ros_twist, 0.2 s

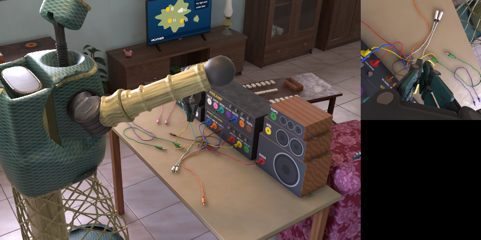R 619 -114 202, 0 0 -100, -62 79 0, 5. Base. Camera -526 -1670 1350, 49 70 -52, 83 -56 1

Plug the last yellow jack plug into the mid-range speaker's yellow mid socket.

twist: {linear: {x: 0.043, y: -0.286, z: 0.049}, angular: {x: 0.00, y: 0.01, z: -0.70}}
gripper: {position: 0.000}
cmd_vel: {linear: {x: 0.000, y: 0.000}, angular: {z: 0.00}}
